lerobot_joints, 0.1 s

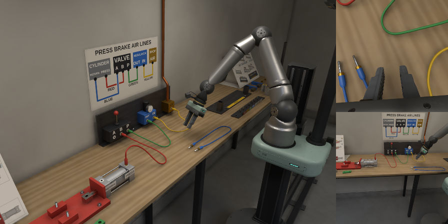R joints 125 33 57 129 -12 14 -45, 230 -416 935, 46 -18 -87, -36 -93 0, 25. Torso joints 525. Camera 1304 294 1598, -71 -56 -42, -62 78 2
{"j1.pos": 124.9, "j2.pos": 32.8, "j3.pos": 56.8, "j4.pos": 128.7, "j5.pos": -11.9, "j6.pos": 14.0, "j7.pos": -45.0, "grip.pos": 23, "t1.pos": 525.3}

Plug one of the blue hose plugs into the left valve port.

{"j1.pos": 131.7, "j2.pos": 38.2, "j3.pos": 64.6, "j4.pos": 131.8, "j5.pos": -19.7, "j6.pos": 17.8, "j7.pos": -50.4, "grip.pos": 23, "t1.pos": 526.8}
